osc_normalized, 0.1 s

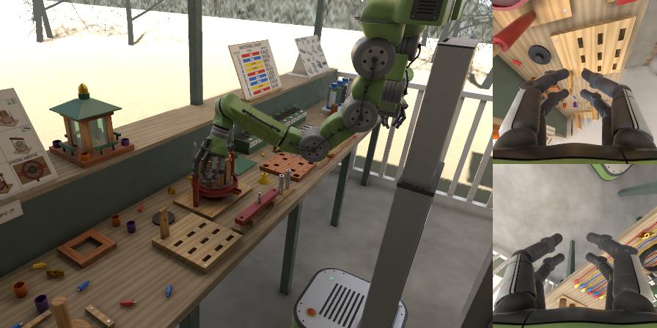R 112 -584 202, 0 0 -100, 72 69 0, 35, tips 18 -26 147, 18 26 147, -18 26 147, -18 -26 147. L 496 446 208, 9 39 -92, -97 23 0, 18, tips 18 17 147, 18 -17 147, -18 -17 147, -18 17 147. Base. Camera -179 1259 785, 48 -76 -44, -83 -55 5

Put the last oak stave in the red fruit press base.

[0.000, 0.000, 0.000, 0.000, 0.000, 0.000, 0.43, 0.000, 0.000, 0.000, 0.000, 0.000, 0.000, 0.000, 0.000, 0.000, 0.000, 0.000, 0.000, -0.002, 0.046, -0.030, 0.002, -0.003, 0.023, 0.72, 0.000, 0.000, 0.000, 0.000, 0.000, 0.000, 0.000, 0.000, 0.000, 0.000, 0.000, 0.000, 0.000, 0.000, 0.000]
